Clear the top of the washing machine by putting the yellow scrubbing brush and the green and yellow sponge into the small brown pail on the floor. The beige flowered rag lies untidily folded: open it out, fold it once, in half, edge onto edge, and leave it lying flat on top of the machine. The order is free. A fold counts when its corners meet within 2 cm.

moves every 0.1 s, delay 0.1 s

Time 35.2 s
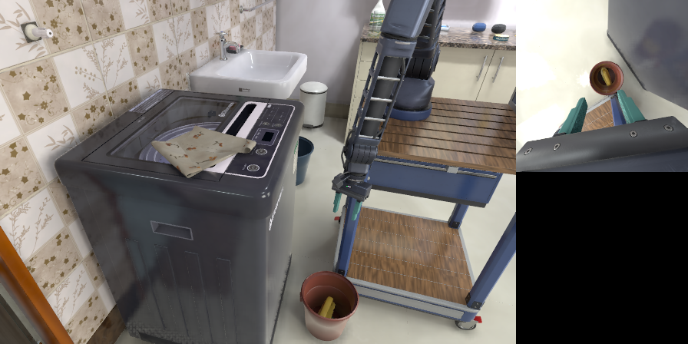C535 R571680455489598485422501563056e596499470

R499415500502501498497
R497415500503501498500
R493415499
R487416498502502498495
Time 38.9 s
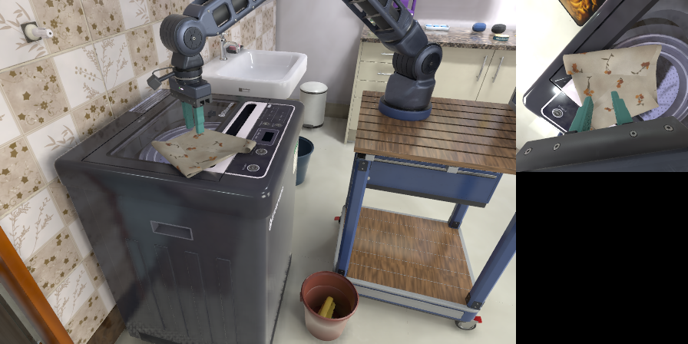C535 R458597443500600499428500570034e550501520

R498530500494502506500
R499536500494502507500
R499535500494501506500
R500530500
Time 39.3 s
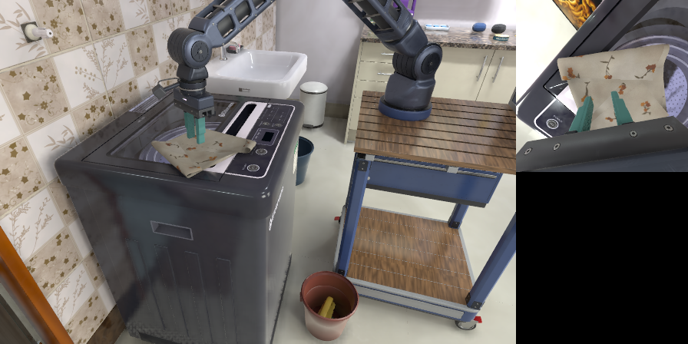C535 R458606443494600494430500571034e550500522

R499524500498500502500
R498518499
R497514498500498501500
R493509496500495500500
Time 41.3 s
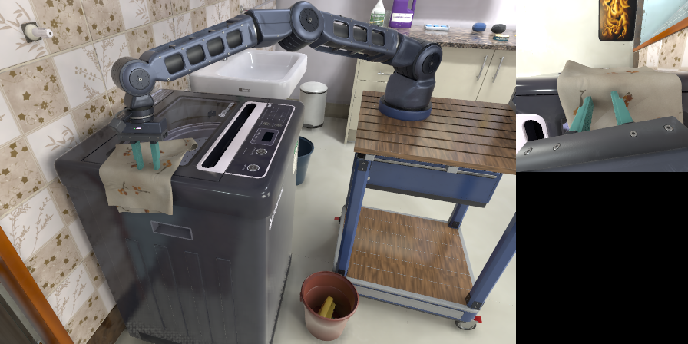C535 R428617428499599487400500507034e530547508

hold
hold
hold
hold
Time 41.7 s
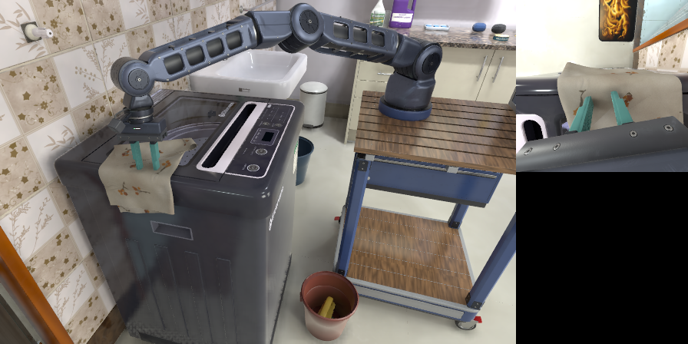C535 R428617428499599487400500507034e530548508

hold
hold
hold
hold
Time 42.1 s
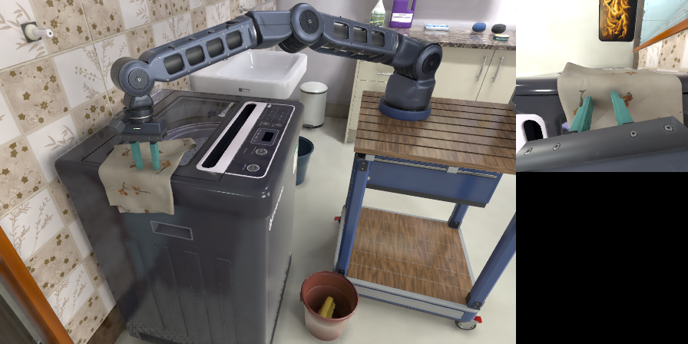C535 R428617428499599487400500507034e530548508

hold
hold
hold
hold
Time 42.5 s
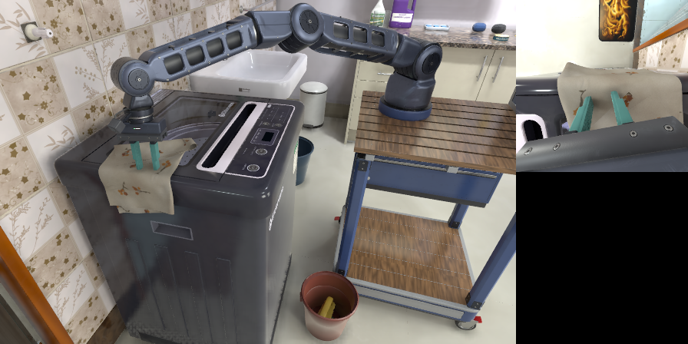C535 R428617428499599487400500507034e530548508

R500504500
R500504504
R500504510
R501504522
R501504533500501500500
R502505544500502500500
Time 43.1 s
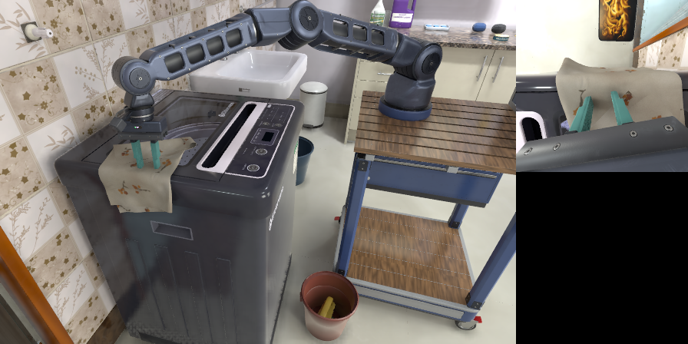C535 R428617430499599487400500507034e530545510

R502505551500502500500
R503505556500502500500e499465550
R503505558500503500500
R504505558500504500500
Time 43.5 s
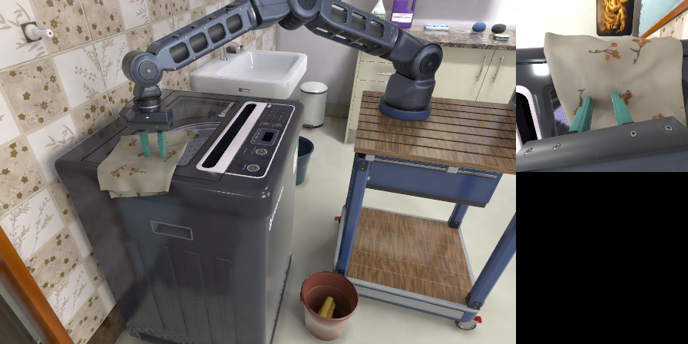C535 R429617445498599486400500509034e529532524

R505505557500505500500
R506505558500507500500
R507505558500508500500
R509505558500510500500
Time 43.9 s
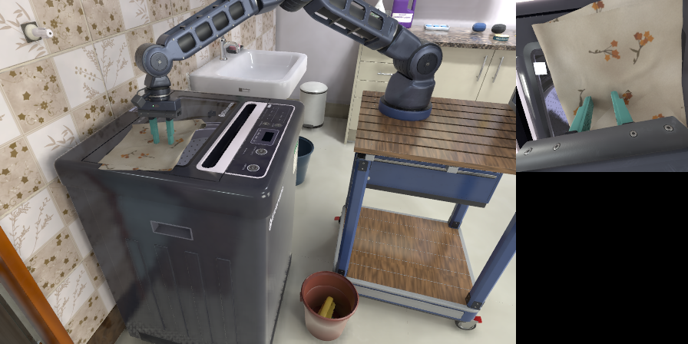C535 R430617464497599486401500514034e531522539

R509505557501511499500
R509505557501511499500
R509505557501511500500
R509505558500511500500
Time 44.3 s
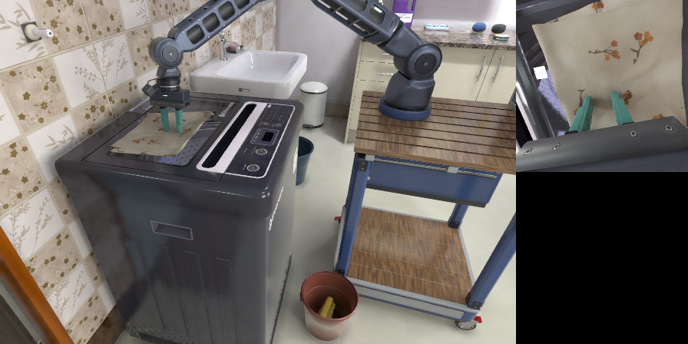C535 R433617482496599486403500526034e535512551

R510505558500511500500
R510505558500511499500
R510505558501511500500
R509505558501511500500
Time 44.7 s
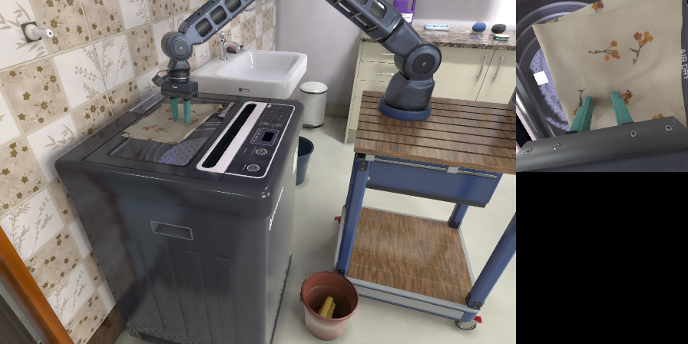C535 R437617501494599486407500538034e540504561

R509505558501511500500
R509506558500511499500
R510505557500511499500
R510505558500511500500
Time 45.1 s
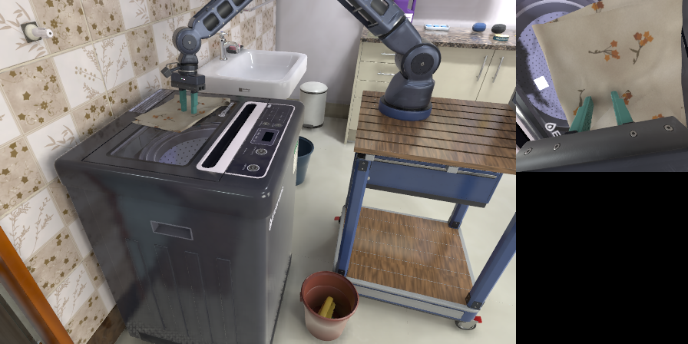C535 R440617519493599487413500549034e545498570

R510505558501512500500
R510505558501512500500
R509506556501511499500
R508506553500510499500e510494524
